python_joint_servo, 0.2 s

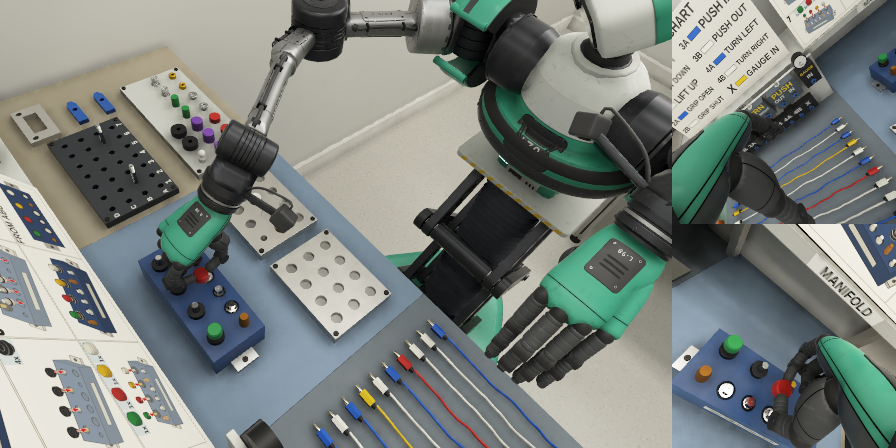R joints 96 38 -86 76 64 -64 43, 675 -180 98, -1 0 -100, 100 1 -1, 8, tips 18 31 106, 18 63 108, 6 45 63, -10 42 56, -22 41 51. L joints 104 55 -61 116 76 -100 55, 475 182 296, 0 0 -100, -100 0 0, 96, tips 15 12 123, 21 -106 124, 4 -106 125, -13 -107 122, -28 -104 102. Torso joints 236. Base. Camera 815 157 727, -47 -37 -80, -74 66 13
right.servo_j([1.667, 0.661, -1.507, 1.332, 1.117, -1.114, 0.754])
right.gripper.move(0.008)
right.move_thumb(0.018, 0.031, 0.106)
right.move_index(0.018, 0.063, 0.108)
right.move_middle(0.006, 0.045, 0.063)
right.move_ring(-0.010, 0.042, 0.056)
right.move_little(-0.022, 0.041, 0.051)
left.servo_j([1.810, 0.964, -1.063, 2.029, 1.320, -1.746, 0.965])
left.gripper.move(0.096)
left.move_thumb(0.015, 0.012, 0.123)
left.move_index(0.021, -0.106, 0.124)
left.move_middle(0.004, -0.106, 0.125)
left.move_ring(-0.013, -0.107, 0.122)
left.move_little(-0.028, -0.104, 0.102)
torso.move(0.236)
base.move(0.000, 0.000, 0.000)

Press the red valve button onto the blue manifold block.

right.servo_j([1.654, 0.540, -1.502, 1.176, 1.105, -1.084, 0.726])
right.gripper.move(0.000)
right.move_thumb(0.018, 0.035, 0.104)
right.move_index(0.019, 0.056, 0.105)
right.move_ring(-0.011, 0.042, 0.056)
right.move_little(-0.021, 0.041, 0.051)
left.servo_j([1.810, 0.963, -1.062, 2.030, 1.321, -1.747, 0.967])
